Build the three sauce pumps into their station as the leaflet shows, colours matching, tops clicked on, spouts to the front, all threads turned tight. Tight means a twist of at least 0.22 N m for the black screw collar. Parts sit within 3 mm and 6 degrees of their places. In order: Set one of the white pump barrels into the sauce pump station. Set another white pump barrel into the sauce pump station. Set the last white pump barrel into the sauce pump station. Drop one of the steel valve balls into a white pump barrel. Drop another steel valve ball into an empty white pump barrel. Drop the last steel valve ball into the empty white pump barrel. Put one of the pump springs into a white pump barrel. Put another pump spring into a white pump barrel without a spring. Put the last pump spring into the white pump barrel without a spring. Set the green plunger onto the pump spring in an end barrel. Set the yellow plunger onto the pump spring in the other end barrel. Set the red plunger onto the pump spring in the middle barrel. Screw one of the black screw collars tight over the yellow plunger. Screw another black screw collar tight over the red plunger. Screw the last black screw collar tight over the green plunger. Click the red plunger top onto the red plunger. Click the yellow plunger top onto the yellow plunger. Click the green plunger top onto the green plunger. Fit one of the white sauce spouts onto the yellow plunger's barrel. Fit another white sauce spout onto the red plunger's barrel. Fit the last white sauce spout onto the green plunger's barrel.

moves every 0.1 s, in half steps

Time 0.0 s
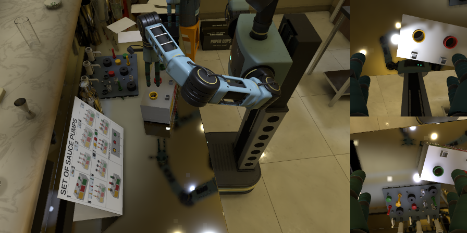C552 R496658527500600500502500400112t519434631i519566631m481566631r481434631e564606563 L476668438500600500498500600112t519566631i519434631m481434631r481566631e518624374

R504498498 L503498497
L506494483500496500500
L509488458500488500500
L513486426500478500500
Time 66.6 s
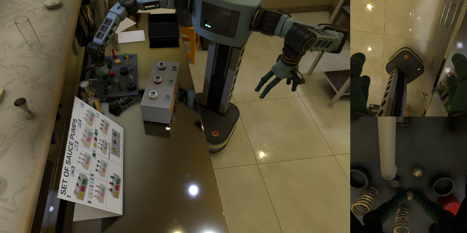C552 R399741499500600500477500597112t518408615i519582623m481514632r481488631e439657558 L594663410500600500404500473112t519566631i519434631m481434631r481566631e651638452

Rm500487495r500498498
hold
hold
hold
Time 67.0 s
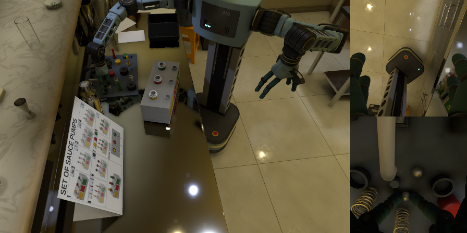C552 R399742499500600500477500597112t518408615i519582623m481508630r481482631e439657558 L594663410500600500404500473112t519566631i519434631m481434631r481566631e651638452

R501472502
R503446501
R514414497
R531396492
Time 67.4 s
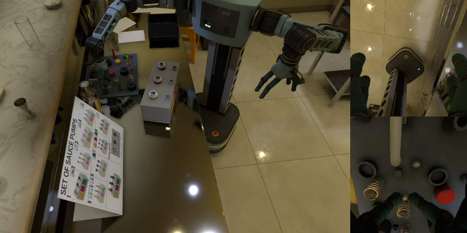C552 R400732498500600500477500597112t518408615i519582623m481508630r481482631e438654561 L594663410500600501404500473112t519566631i519434631m481434631r481566631e651638452

R552390483
R570394476e501462519
R587408469e502466510
R598418465e503470501
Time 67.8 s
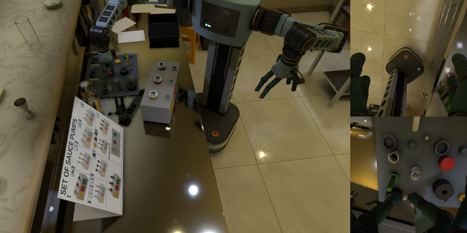C552 R412714493499600499477500597112t518408615i519582623m481508630r481482631e438648565 L594663410500600500404500473112t519566631i519434631m481434631r481566631e651637452

R608432463e503476490
R613440461e503476481
R617448459
R619456458
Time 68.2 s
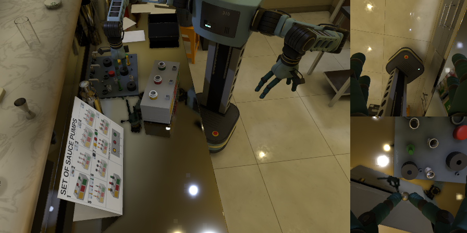C552 R432704486499600500477500597112t518408615i519582623m481508630r481482631e439644564 L594663410500600501404500473112t519566631i519434631m481434631r481566631e651638452

R621462458
R623468457
R625474456
R625480458e515474436
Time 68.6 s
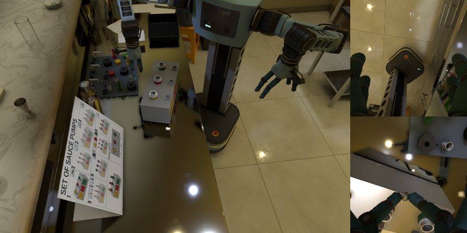C552 R453699478499600500477500597112t518408615i519582623m481508630r481482631e440640555 L594663410500600500404500473112t519566631i519434631m481434631r481566631e651638452

R623488457
R613498461
R582518473
R546534486
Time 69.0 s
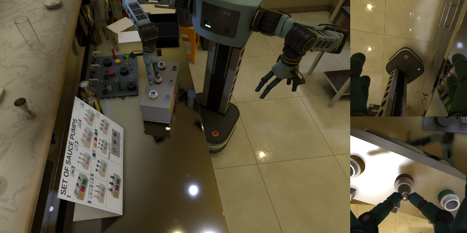C552 R471699472499600500477500597112t518408615i519582623m481508630r481482631e443637544 L594663410500600501404500473112t519566631i519434631m481434631r481566631e651638452

R518532497
hold
hold
hold
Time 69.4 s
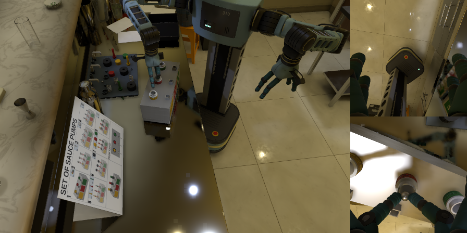C552 R472703471500600500477500597112t518408615i519582623m481508630r481482631e443639542 L594663410500600500404500473112t519566631i519434631m481434631r481566631e651638452

hold
R501500502t500516512i500510492m500507499r500503500
Rt500526516r500504500
Rt500523513r500506500
Rt500528511m500507499
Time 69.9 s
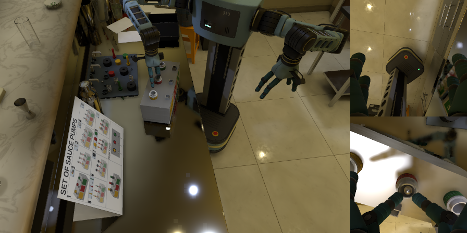C552 R472703471500600500477500597112t518430629i519590617m481513629r481485631e443639542 L594663410500600501404500473112t519566631i519434631m481434631r481566631e651638452

Rt500530507i500502498m500505501r500500499
Rt500531505m500503502r500497500
Rt500531501m500500502
Rt500530497m500499502
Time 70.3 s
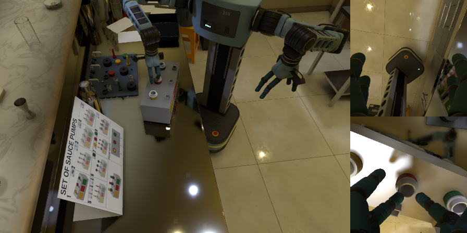C552 R472703471500600500477500597111t518465636i519592615m481518630r481485631e443639542 L594663410500600501404500473112t519566631i519434631m481434631r481566631e651638452

Rt500524495
hold
hold
hold
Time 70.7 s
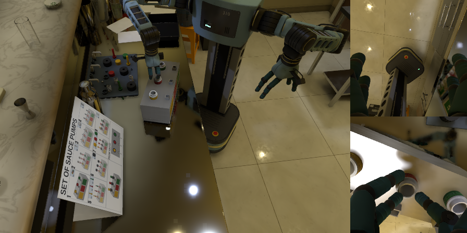C552 R472703471500600500477500597087t518488631i519592615m481517631r481484631e443639542 L594663410500600501404500473112t519566631i519434631m481434631r481566631e651638452

hold
R498500505
hold
hold
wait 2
